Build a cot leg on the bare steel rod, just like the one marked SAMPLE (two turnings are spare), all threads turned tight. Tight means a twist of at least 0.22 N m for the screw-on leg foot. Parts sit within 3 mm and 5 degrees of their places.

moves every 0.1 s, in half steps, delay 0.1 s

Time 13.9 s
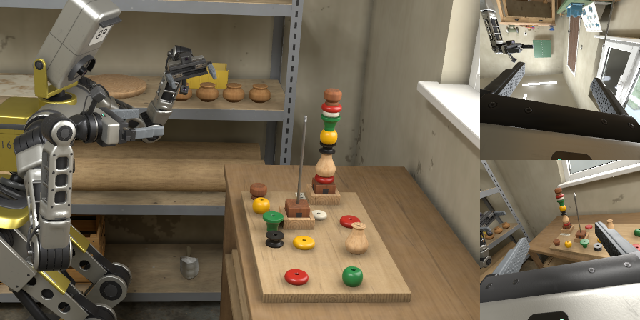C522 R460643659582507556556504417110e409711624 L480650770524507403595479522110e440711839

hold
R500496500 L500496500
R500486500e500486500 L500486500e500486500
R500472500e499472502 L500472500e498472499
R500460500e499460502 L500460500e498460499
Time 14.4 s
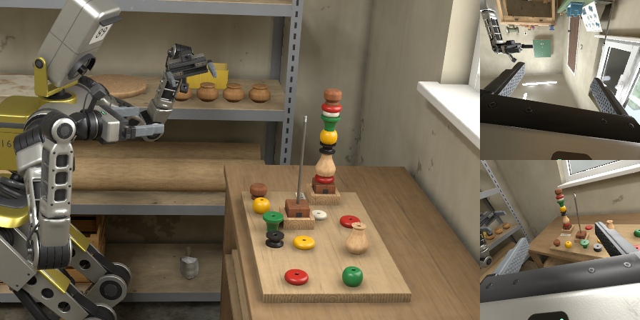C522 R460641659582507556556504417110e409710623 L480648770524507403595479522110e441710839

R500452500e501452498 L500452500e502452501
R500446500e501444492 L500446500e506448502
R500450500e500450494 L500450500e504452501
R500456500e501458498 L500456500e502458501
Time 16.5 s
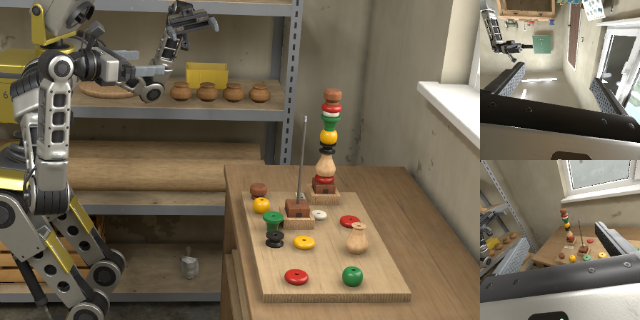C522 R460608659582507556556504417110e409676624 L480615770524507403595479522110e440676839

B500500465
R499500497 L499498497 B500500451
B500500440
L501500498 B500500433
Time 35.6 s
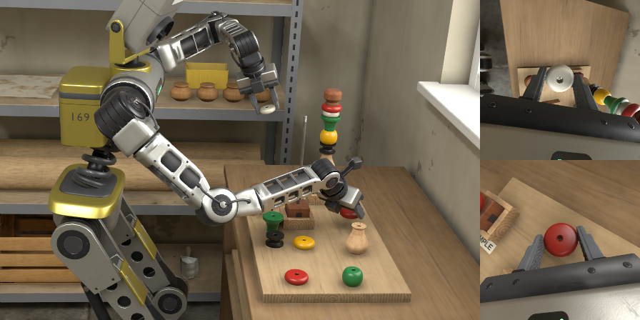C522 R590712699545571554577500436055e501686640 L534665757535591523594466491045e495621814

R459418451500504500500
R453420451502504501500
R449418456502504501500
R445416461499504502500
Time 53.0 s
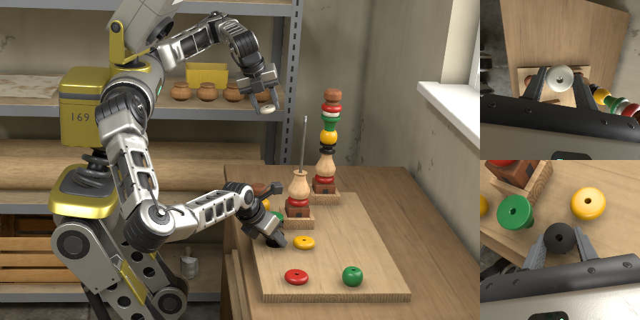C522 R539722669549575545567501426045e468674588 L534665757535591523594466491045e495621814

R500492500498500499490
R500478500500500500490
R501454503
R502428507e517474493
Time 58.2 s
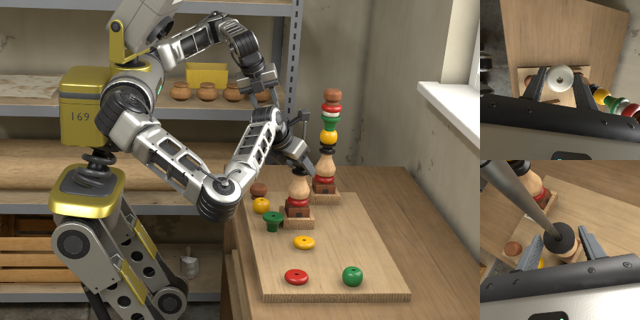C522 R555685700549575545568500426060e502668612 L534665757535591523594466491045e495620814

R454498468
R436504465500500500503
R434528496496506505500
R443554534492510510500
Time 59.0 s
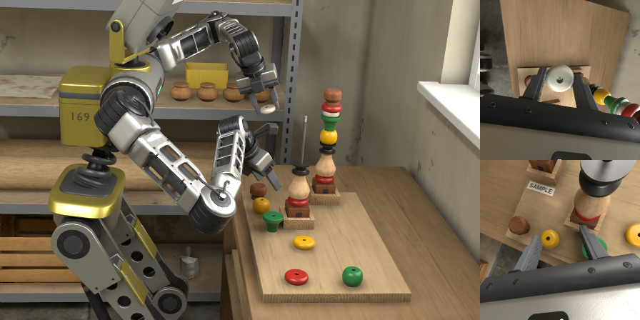C522 R534700705547581536560501420063e499677615 L534665757535591524594466491045e495620814

R481554538e504522541
R495536522
R501518509
R501506503
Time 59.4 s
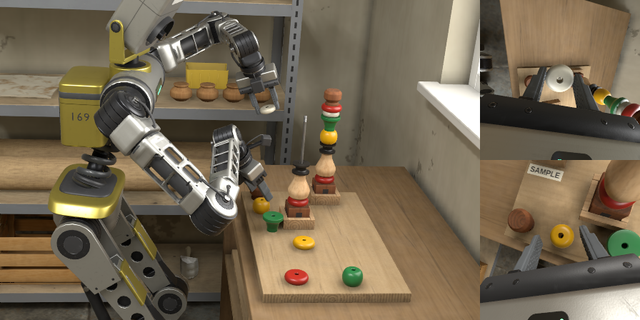C522 R530711712546583532557500418063e499682625 L534665757535591523594466491045e495621814

hold
hold
R504512501
R507526504
R509534505
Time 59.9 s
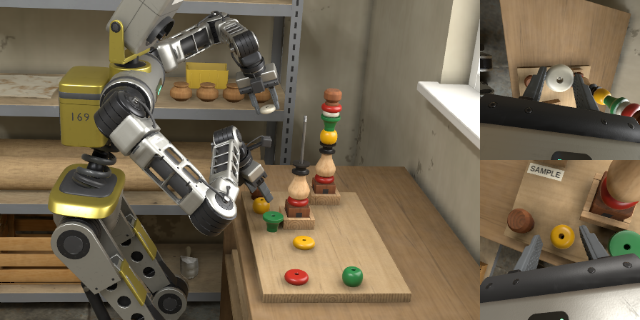C522 R531712712546583533558500418063e499683625 L534665757535591523594466491045e495621814

R507536504
R505532504
R501522503
R500512500
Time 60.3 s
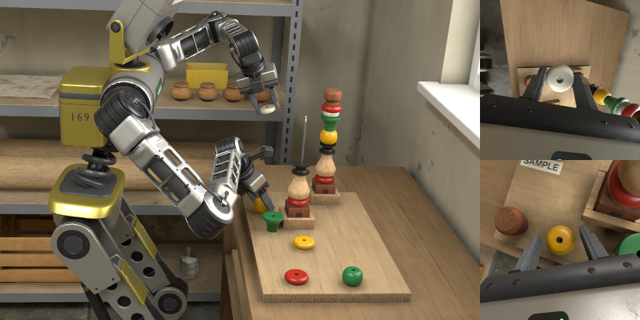C522 R532719713546583532558500418063e497685625 L534665757535591523594466491045e495621814

hold
hold
R500500500499500502460
R500500500499500502460
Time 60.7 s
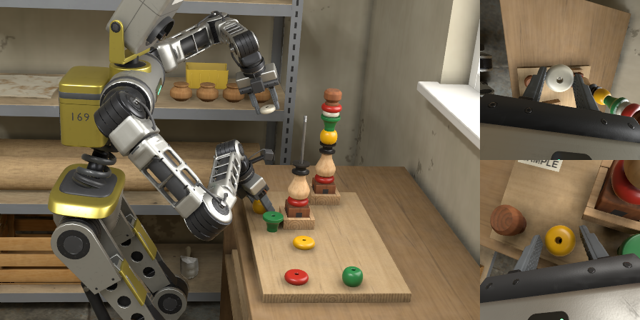C522 R532720713546583532558500418063e497686625 L534665757535591523594466491045e495621814

R500500500498500499460
R500500500498500499490
R500496500500500500490
R500484500500500500490
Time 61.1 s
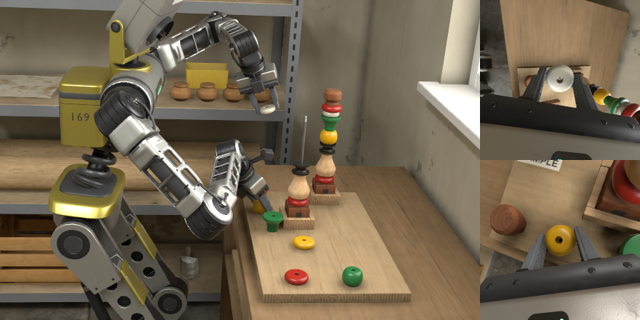C522 R532720713545583532558500418047e497685625 L534665757535591523594466491045e495621814

R500466500
R503438499
R504414495500498500500
R505402491500496500500
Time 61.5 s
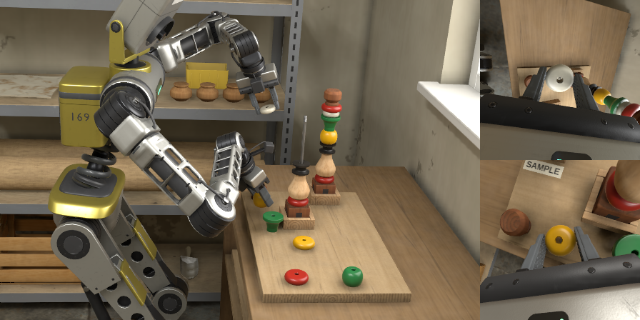C522 R533713713546583532558500418047e499683626 L534665757535591523594466491045e495621814

R507398485500496500500
R510398482500494500500
R512398481500494500500
R513398479500494500500
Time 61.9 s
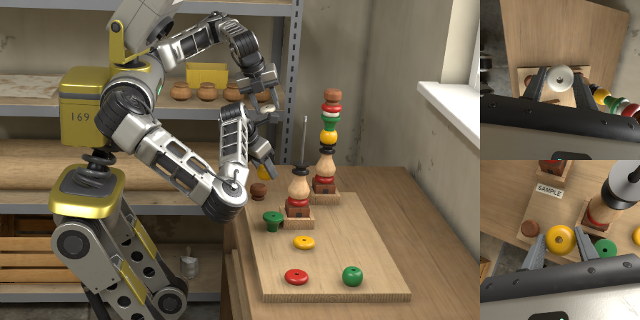C522 R534691710545583534560500420047e506674626 L534665757535591523594466491045e495621814

R514400475500494500500
R519402468
R520404464500496500500e516430478
R523406461500494500500e510422468
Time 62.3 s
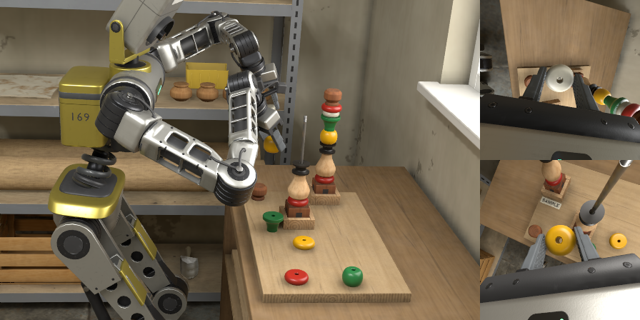C522 R537670705543583536564500423047e511662624 L534665757535591523594466491045e495621814

R527410456500494500500e504432470
R529416455500494500500e498436472
R533422458500496500500e496436473
R531442476500498500500e499454485
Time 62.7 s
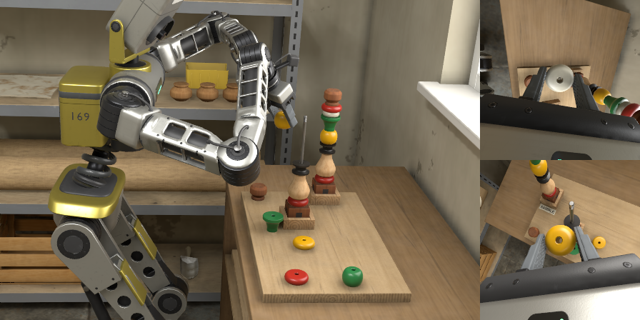C522 R542650696541583537567500426047e512647618 L534665757535591523594466491045e495620814

R525466495
R514486502
hold
hold
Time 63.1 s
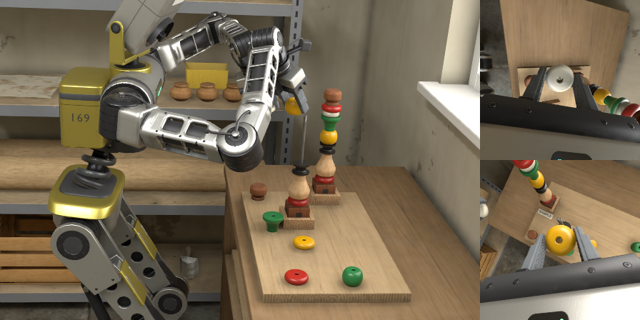C522 R547642693541583538568500426047e512640617 L534665757535591523594466491045e495621814

R500500500
R501500503
R508500507
R515500513
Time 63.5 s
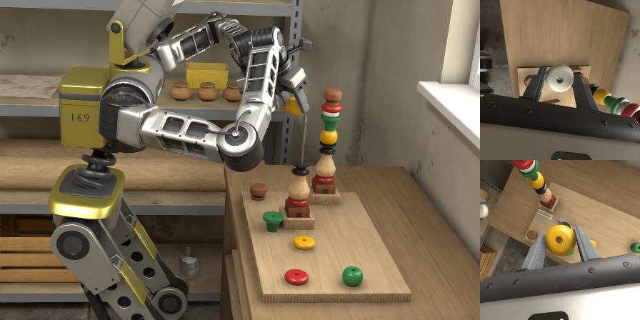C522 R548642693541583538568500426047e512640617 L534665757535591523594466491045e495621814

R526502523
R532502531
R529502528
R521502519
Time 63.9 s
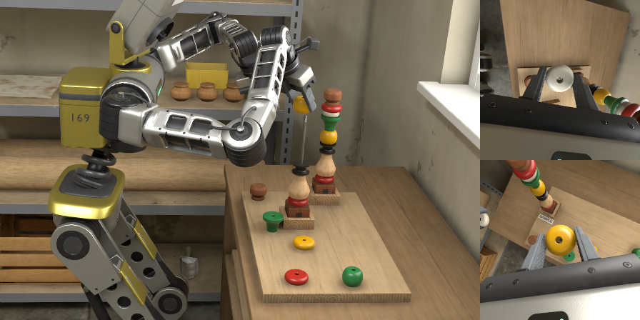C522 R553642699541583538568500426047e514639621 L534665757535591524594466491045e495621814

R510508508
R503516503
R500522500
R500522500
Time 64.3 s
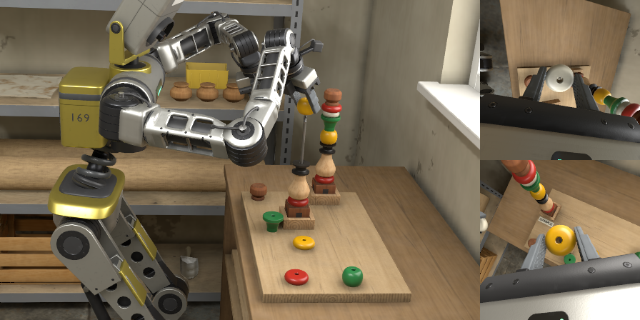C522 R555644700541583538568500426047e515640623 L534665757535591523594466491045e495621814

R498514499
hold
hold
hold
R500512500
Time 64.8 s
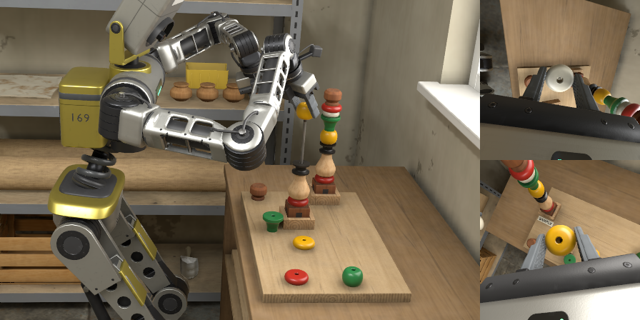C522 R555647700541583538568500426047e514642623 L534665757535591523594466491045e495621814

R500528500
R503552499
R503572499
R500588500
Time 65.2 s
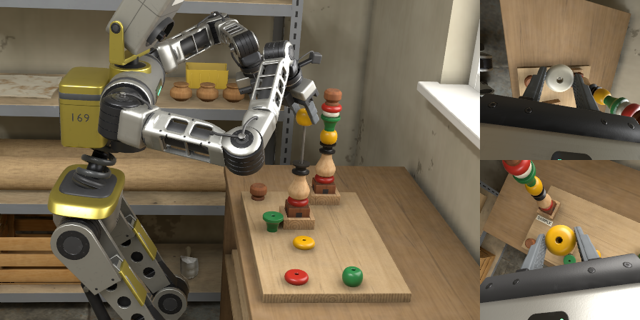C522 R555653700541583538568500426047e514645621 L534665757535591523594466491045e495621814

R498590499
R498578499
R500562500
R500542500
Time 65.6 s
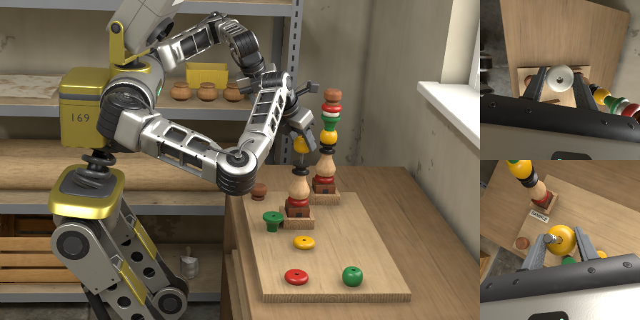C522 R555671700541583538568500426047e510655618 L534665757535591523594466491045e495621814

R500526500500500500515
hold
R500504500
hold
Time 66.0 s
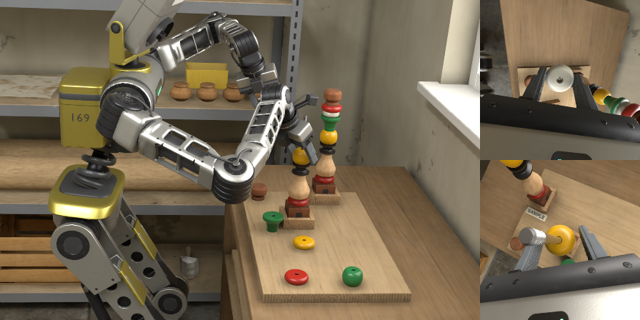C522 R555677700541583538568500426062e509659617 L534665757535591523594466491045e495621814

R498500499
R489498490
R477496480
R460496462
R445504449500500500506
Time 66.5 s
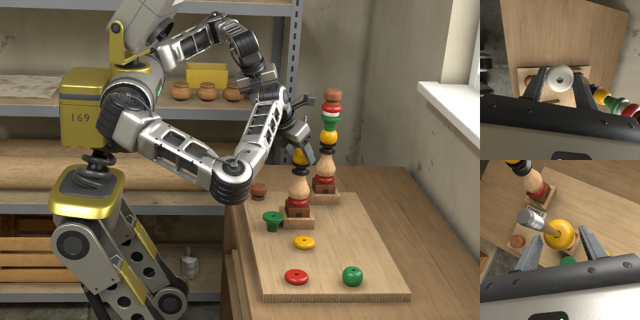C522 R553677698541583538568500426062e508659615 L534665757535591523594466491045e495621814

R446536453501500498500
R454570466503500497500
R465590478
R472594483503500497500
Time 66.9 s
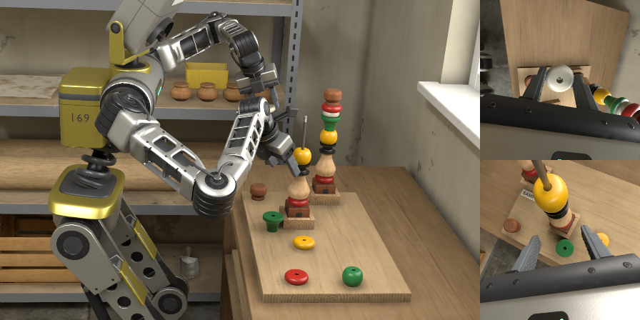C522 R542684689543582538567500426068e498663603 L534665757535591523594466491045e495621814

R476592488503498497500
R482586492503500497500
R492566498
R501542503500500500500
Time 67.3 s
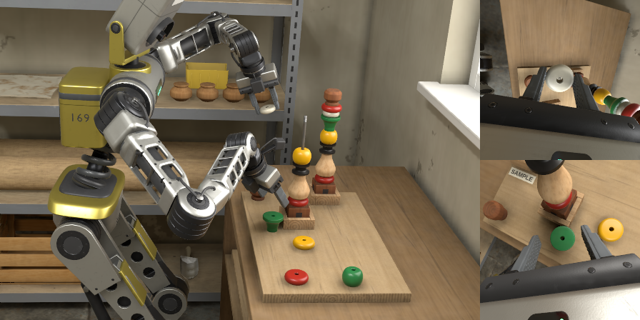C522 R537704686544580541568500426068e487672598 L534665757535591523594466491045e495621814

R503520503
hold
hold
hold
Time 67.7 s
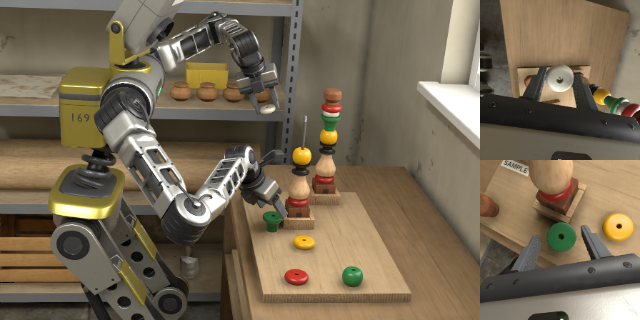C522 R537710686544580541568500426068e486674598 L534665757535591523594466491045e495621814

R503508503
R506516506
R506520506
R506522506
R503520503
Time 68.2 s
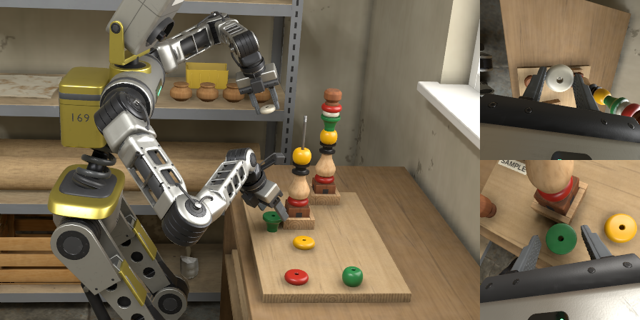C522 R538712687544580540568500426068e486676599 L534665757535591523594466491045e495621814

R502516501
hold
R500504500
hold
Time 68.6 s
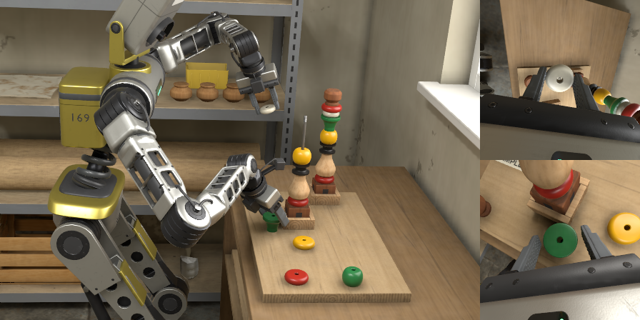C522 R539716688544580540568500426068e485677600 L534665757535591523594466491045e495621814

R500500500500500500460
R500498500500500500460
R500500500500500500460
R500500500500500500490
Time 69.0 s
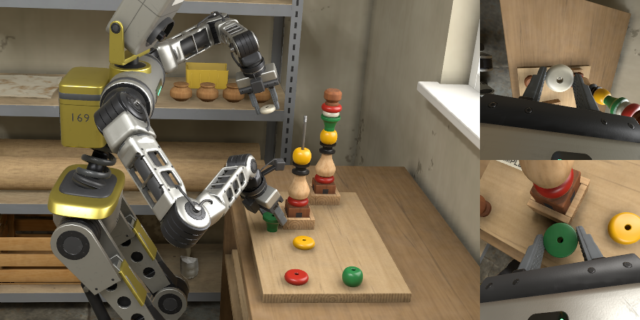C522 R539716688544580541568500426053e485677600 L534665757535591523594466491045e495621814

R500490500500500500490
R500474500500500500490
R502446501
R503418499
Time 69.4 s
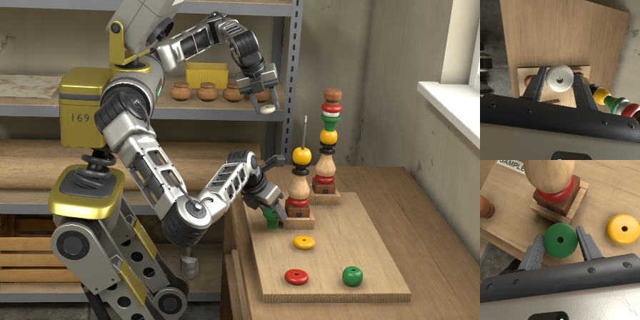C522 R539712688544580541568500426053e486676600 L534665757535591523594466491045e495621814

R503398499
R502390501e535450503
R503388503
R503388503
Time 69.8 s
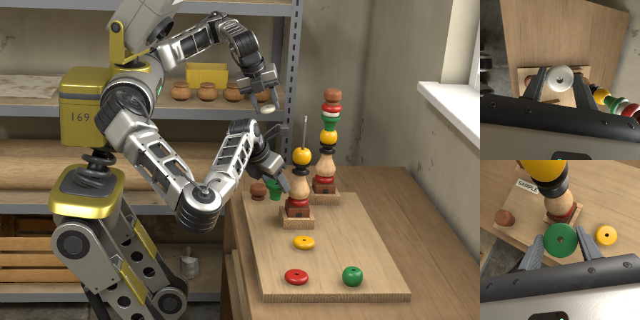C522 R539690688544580541568500426053e492668600 L534665757535591524594466491045e495621814

R504388501
R506388500
R508388502
R508388502
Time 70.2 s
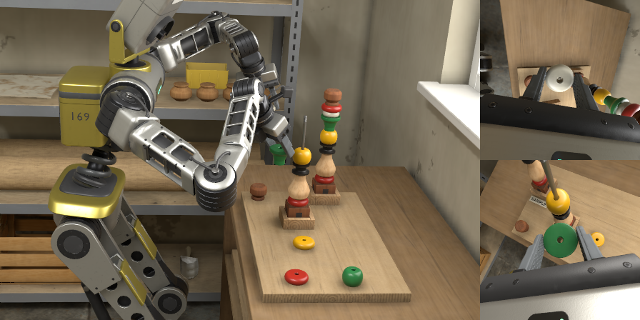C522 R540666688544580541568500427053e500657603 L534665757535591524594466491045e495620814

R511390504
R515394507
R518412510
R518442514
